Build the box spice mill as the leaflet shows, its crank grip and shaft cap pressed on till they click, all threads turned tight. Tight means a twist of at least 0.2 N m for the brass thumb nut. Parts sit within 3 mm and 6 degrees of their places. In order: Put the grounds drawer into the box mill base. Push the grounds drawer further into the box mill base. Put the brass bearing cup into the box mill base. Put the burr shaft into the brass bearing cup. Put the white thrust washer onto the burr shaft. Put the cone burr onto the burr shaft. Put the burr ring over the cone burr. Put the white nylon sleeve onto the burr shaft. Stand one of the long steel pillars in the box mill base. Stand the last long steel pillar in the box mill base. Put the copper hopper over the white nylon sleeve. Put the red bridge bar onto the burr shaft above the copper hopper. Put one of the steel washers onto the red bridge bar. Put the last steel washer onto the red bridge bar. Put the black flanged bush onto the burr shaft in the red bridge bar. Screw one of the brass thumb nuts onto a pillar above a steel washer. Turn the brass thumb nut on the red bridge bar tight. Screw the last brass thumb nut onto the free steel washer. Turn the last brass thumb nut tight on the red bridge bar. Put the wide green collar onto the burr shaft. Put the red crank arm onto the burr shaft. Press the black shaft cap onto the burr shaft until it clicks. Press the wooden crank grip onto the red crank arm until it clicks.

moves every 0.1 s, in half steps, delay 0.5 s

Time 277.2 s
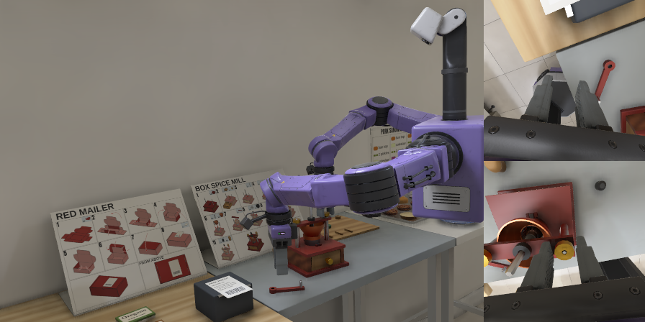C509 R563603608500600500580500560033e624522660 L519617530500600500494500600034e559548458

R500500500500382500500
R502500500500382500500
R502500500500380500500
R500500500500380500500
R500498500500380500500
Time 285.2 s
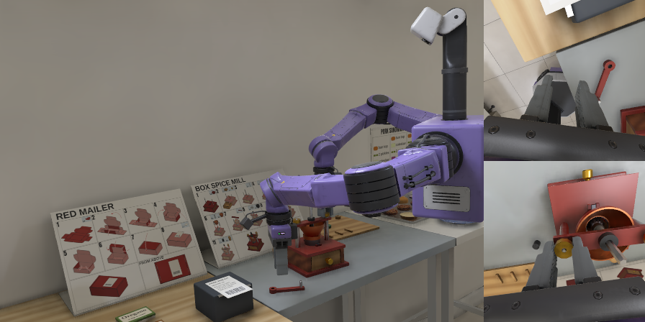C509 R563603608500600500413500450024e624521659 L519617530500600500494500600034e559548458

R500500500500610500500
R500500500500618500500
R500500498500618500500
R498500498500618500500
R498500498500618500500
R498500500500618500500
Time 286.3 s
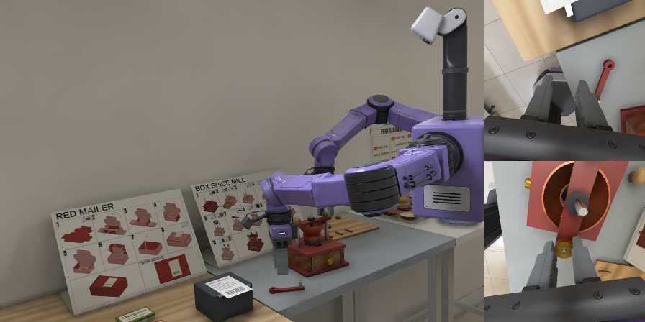C509 R563603608500600500428500569024e624521659 L519617530500600500494500600034e559548458

R496500502500620500500e500498498
R496500502502620500500
R496500504502614500500
R496500504502592500500
R498500502500484500500
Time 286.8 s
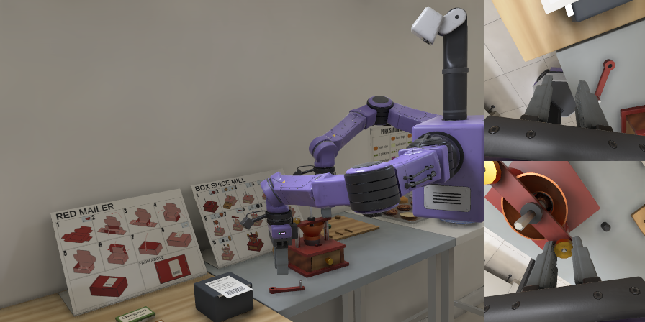C509 R563603608500600500514500599024e624522659 L519617530500600500494500600034e559548458

hold
R502500498
hold
hold
R502500500500538500500
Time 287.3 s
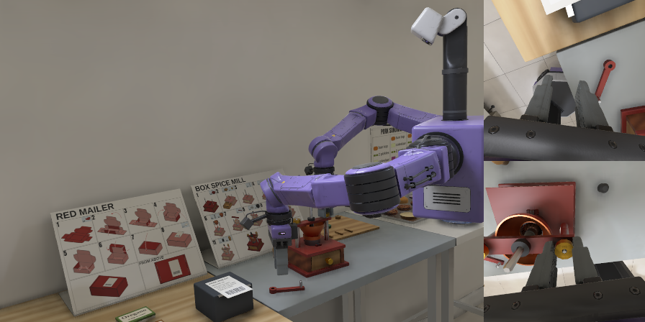C509 R563603608500600500582500557025e624522659 L519617530500600500494500600034e559548458

R502500500500576500500
R502500500500604500500
R500500500500472500500
hold
hold
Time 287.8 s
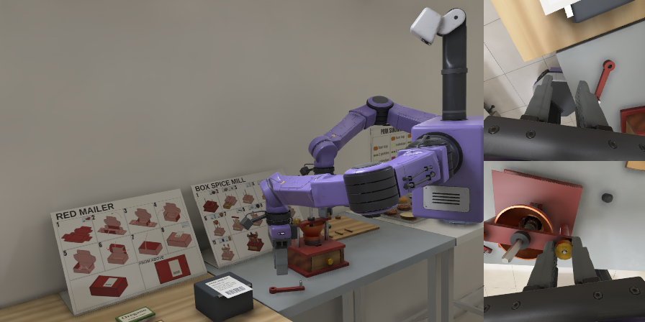C509 R563603608500600500567500575023e624522659 L519617530500600500494500600034e559548458

hold
hold
R502500500500498500525
hold
hold
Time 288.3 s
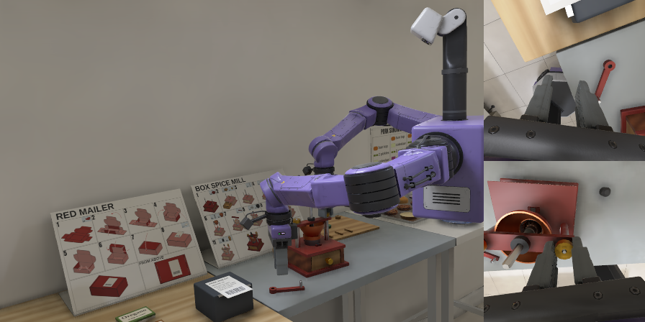C509 R563603608500600500573500569024e624522659 L519617530500600500494500600034e559548458

R500498500
R500482502
R500450508
R505436532500496500500
R513456570500492500500
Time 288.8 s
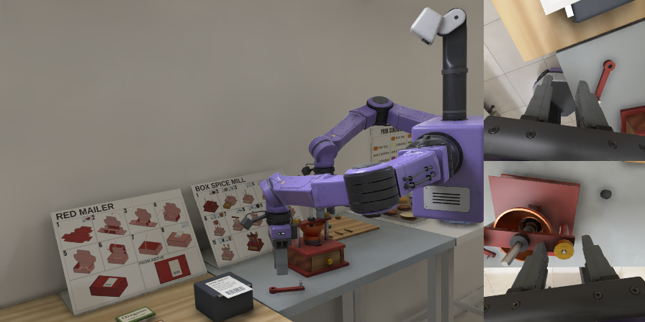C509 R563603608500600500571500570048e624522659 L519617530500600500494500600034e559548458

R520494604500486500500
R522524620500484500500
R522538622500482500500
R522544618500480500500
R520546616502478500500
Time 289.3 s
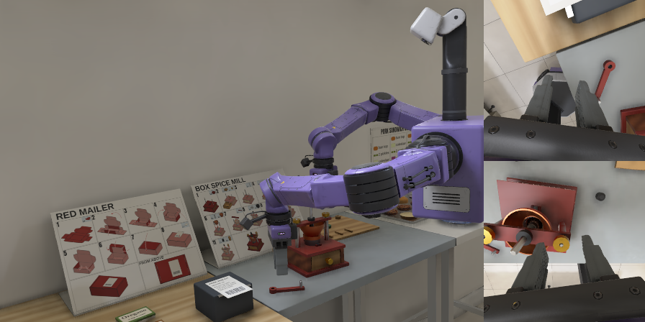C509 R563595611500600500570500571048e627519660 L519617530500600500494500600034e559548458

R520546618502478500500
R520548618502478500500
R522548618500478500500
R522548618500478500500
R520548618500478500500
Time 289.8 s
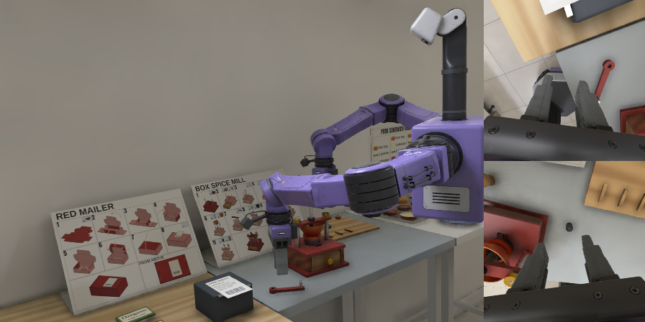C509 R568601639500600499559501580048e640521672 L519617530500600500494500600034e559548458

R520552614502480500500
R520558610502482500500
R518566600502484500500
R513576580502486500500
R509570554502490500500
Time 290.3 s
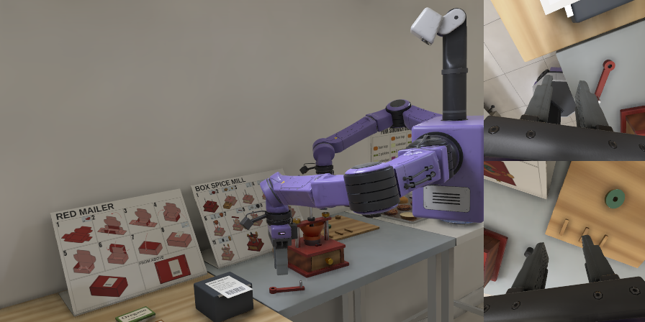C509 R573613666500600499544501590048e650527680 L519617530500600500494500600034e559548458

R504542526
hold
R500500498500500502500
hold
hold
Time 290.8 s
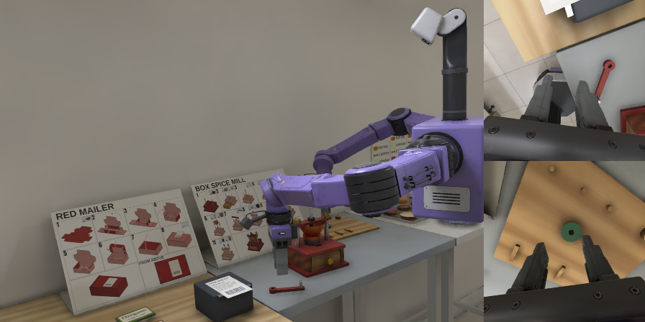C509 R578628689501600500531500595048e653536682 L519617530500600500494500600034e559548458

R500520498
R502538498500502500500
R502544498
R502536498
R500520498
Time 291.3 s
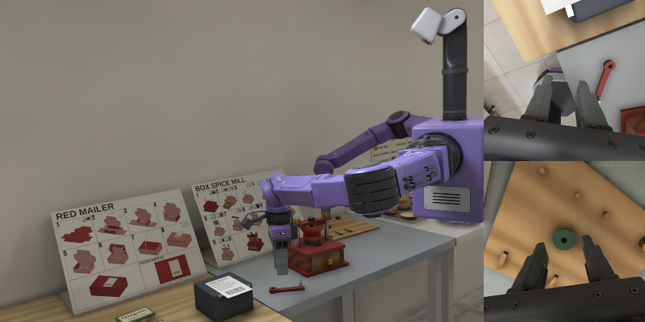C509 R578631691500600500530500595048e653539683 L519617530500600500494500600034e559548458

R500510498
hold
hold
hold
R500500500500500500460
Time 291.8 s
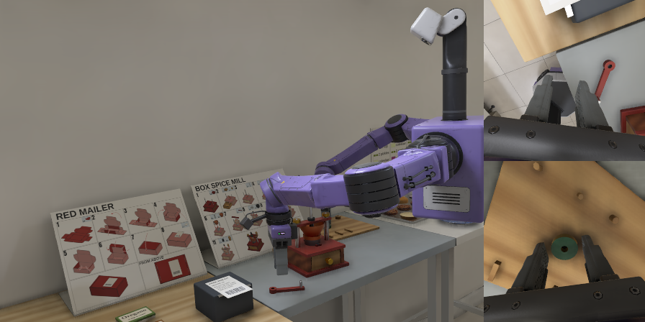C509 R578639690500600500531500595048e651542682 L519617530500600500494500600034e559548458

R500500500500500500460
R500500500500500500460
R500500500500500500490
R500478500500500500490
R500444498500500500490
R500414480
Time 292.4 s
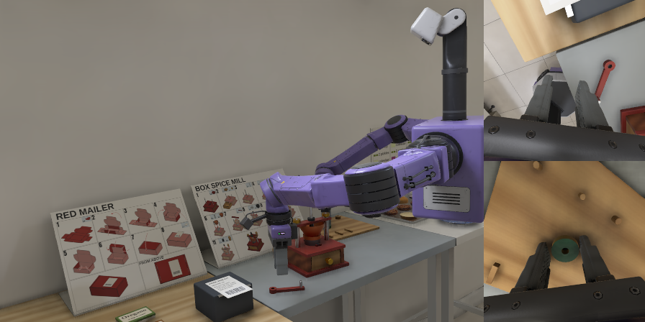C509 R578639690500600500531500595035e651543682 L519617530500600500494500600034e559548458

R501406448
R503414418
R502428398
R500440388
R498448382
R494452380
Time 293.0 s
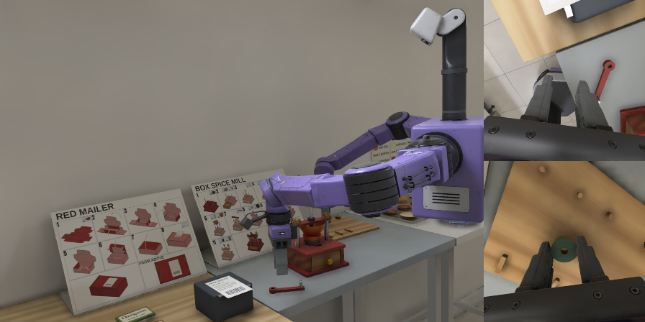C509 R578631689499600500531500595035e653538683 L519617531500600500494500600034e559548458

R486452380
R478452382
R470452385
R466452387
R462452389
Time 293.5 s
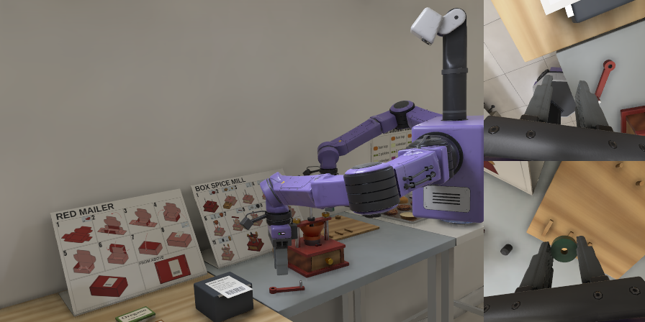C509 R578614667499600500531500595035e655528681 L519617530500600500494500600034e559548458

R456452391
R452454391
R450454393
R448454393
R448454399
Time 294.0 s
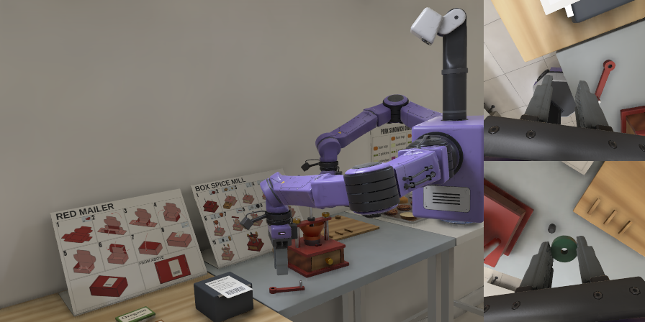C509 R572603640500600500531500595035e644522675 L519617530500600500494500600034e559548458

R450458405
R461468429
R479482460
hold
hold
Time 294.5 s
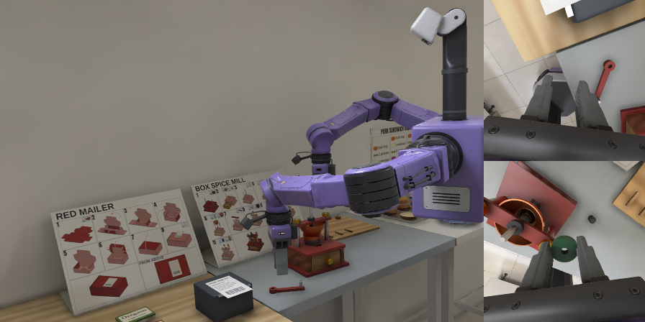C509 R561592614500600500531500595035e628517661 L519617530500600500494500600034e559548458

hold
hold
hold
hold
R496502502
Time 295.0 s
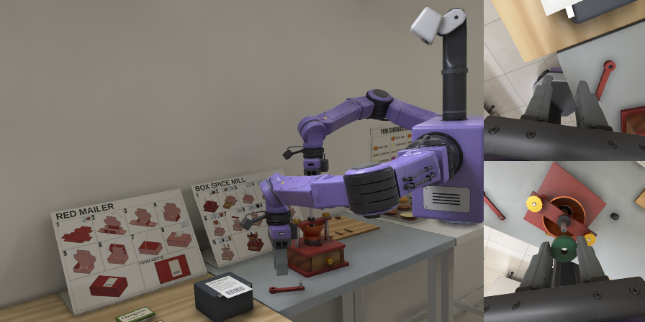C509 R554586600500600500531500595035e620516650 L518617530500600500494500600034e559548458

R494506504
R492508504
R492510504
R492508502
R492508502
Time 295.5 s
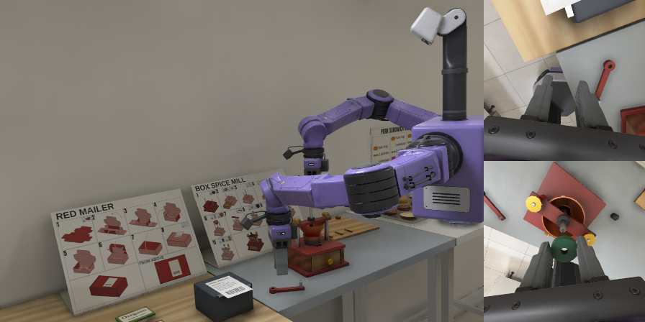C509 R554586600500600500531500595035e620516650 L519617530500600500494500600034e559548458

R492508502
R492508502
R492508502
R494508502
R496510502
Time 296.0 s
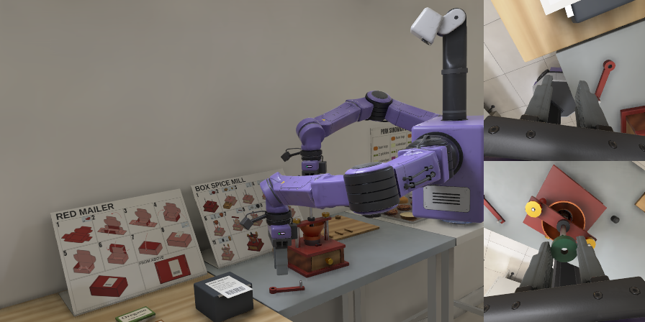C509 R552588601500600500531500595035e619517649 L519617530500600500494500600034e559548458

R500510502
R500508500
R500506500
R500506500
R500506500
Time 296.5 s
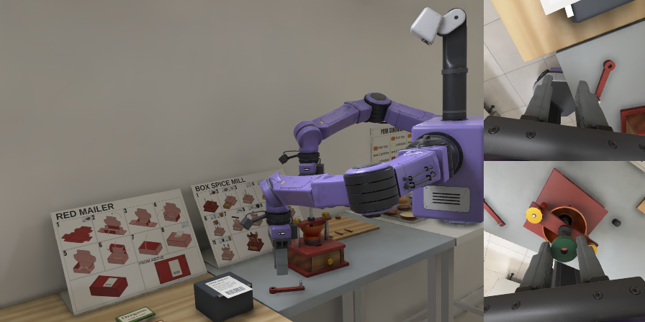C509 R550590602500600500531500595035e618519648 L519617530500600500494500600034e559548458

R502506500
R502506500
R502508500
R500510500
R500512500
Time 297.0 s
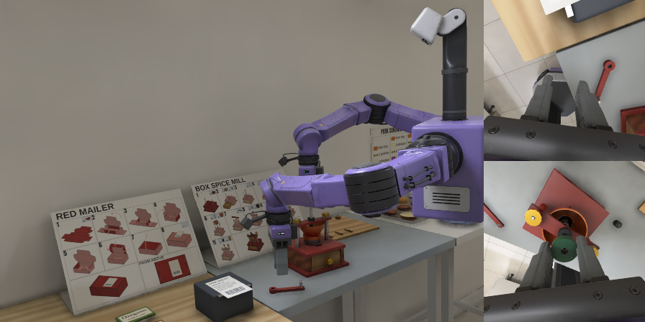C509 R550592602500600500531500595035e617520648 L519617530500600500494500600034e559548458

R500512502
R500512502
R500512500
R500512500
R500512500
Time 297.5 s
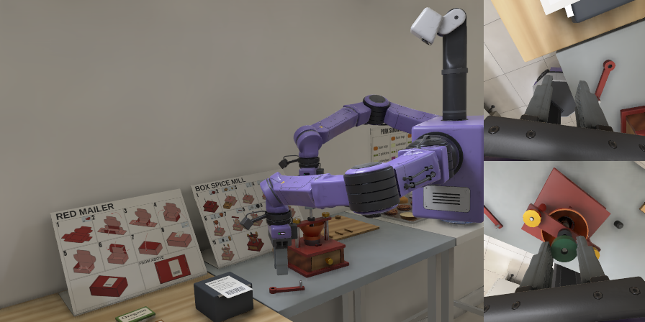C509 R550594601500600500531500595035e617521649 L519617530500600500494500600034e559548458

R502512500
R502512500
R502512500
R500512500
R500512500
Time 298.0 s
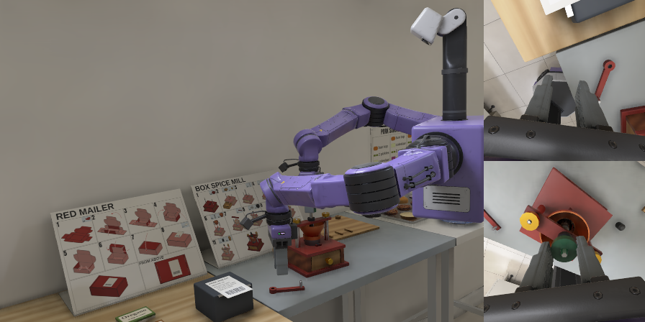C509 R550597602500600500531500595035e617522649 L519617530500600500494500600034e559548458

R500510500
R500508500
R500506500
hold
hold
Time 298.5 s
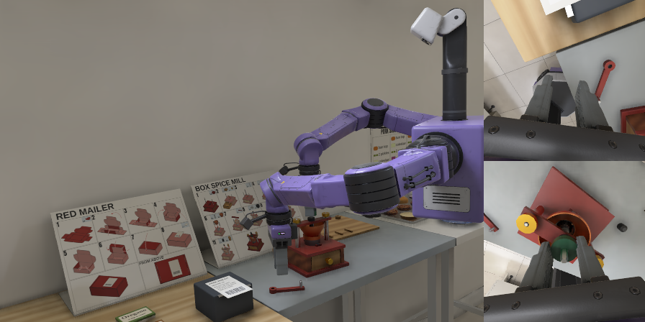C509 R550600602500600500531500595035e616524649 L519617530500600500494500600034e559548458

hold
R502500500500500500510
R502500500500500500509
hold
hold
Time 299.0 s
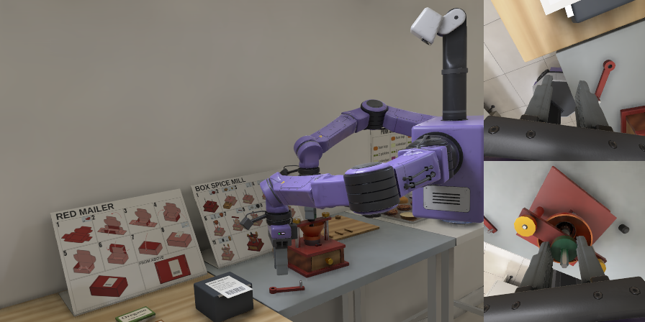C509 R550602602500600500531500595035e616525649 L519617530500600500494500600034e559548458

R500492500 L500502506
R500460500 L495512532
R498422502 L487522562
R490396512 L482532590
R483398528 L478538600
R471446559 L480548592
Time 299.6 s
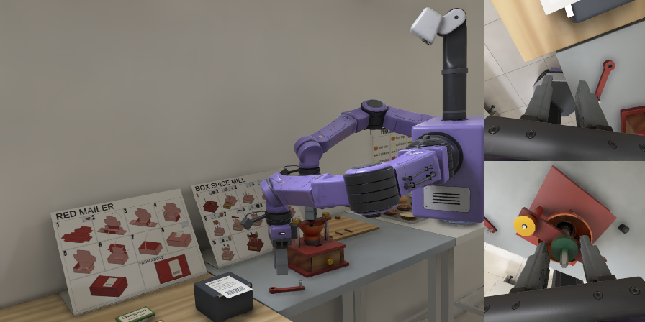C509 R550602602500600500531500595044e616525649 L519617530500600500494500600034e559548458

R467504583 L483552574
R486552600 L491538546
R512570602
R540574597e541518565
R556574591e549518567
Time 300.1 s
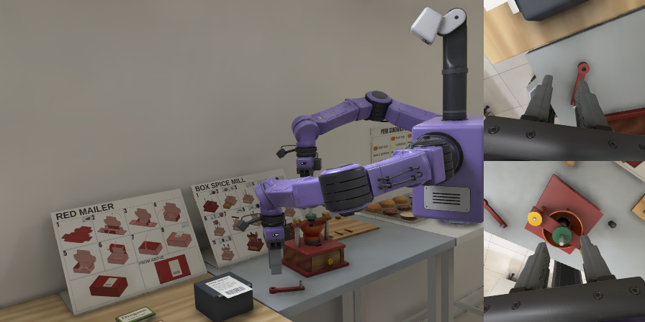C509 R548584605499600500531500595044e619517648 L515624547500600500494500600034e549550470

R562578585
R557584579
R545592565
R531588547
R518562524
